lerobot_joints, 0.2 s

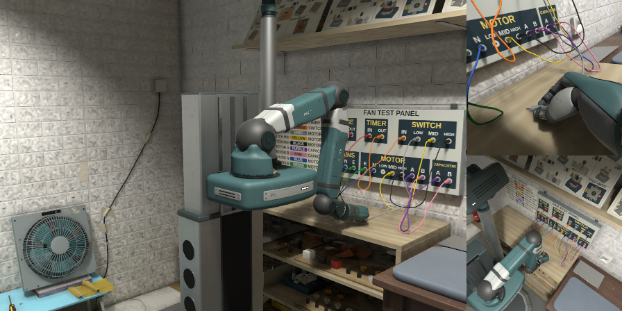R joints -85 64 127 -77 70, 69 507 11, -51 69 -51, 81 59 0, 0, tips 17 34 125, 16 56 126, 6 44 69. Torso joints 660. Base. Camera 922 -828 457, -75 65 -14, 65 76 -1
{"j1.pos": -84.9, "j2.pos": 63.7, "j3.pos": 127.0, "j4.pos": -76.6, "j5.pos": 70.0, "grip.pos": 0, "thumb_x.pos": 16.6, "thumb_y.pos": 34.2, "thumb_z.pos": 124.7, "index_x.pos": 16.0, "index_y.pos": 55.7, "index_z.pos": 125.9, "middle_x.pos": 6.4, "middle_y.pos": 43.7, "middle_z.pos": 69.2, "t1.pos": 660.3, "forward.pos": 0.0, "left.pos": 0.0, "turn_left.pos": 0.0}

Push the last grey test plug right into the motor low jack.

{"j1.pos": -84.9, "j2.pos": 63.5, "j3.pos": 127.0, "j4.pos": -76.3, "j5.pos": 70.0, "grip.pos": 0, "thumb_x.pos": 16.3, "thumb_y.pos": 47.0, "thumb_z.pos": 120.7, "index_x.pos": 18.1, "index_y.pos": 44.3, "index_z.pos": 121.3, "middle_x.pos": 6.4, "middle_y.pos": 43.6, "middle_z.pos": 66.3, "t1.pos": 660.1, "forward.pos": 0.1, "left.pos": 0.0, "turn_left.pos": 0.0}
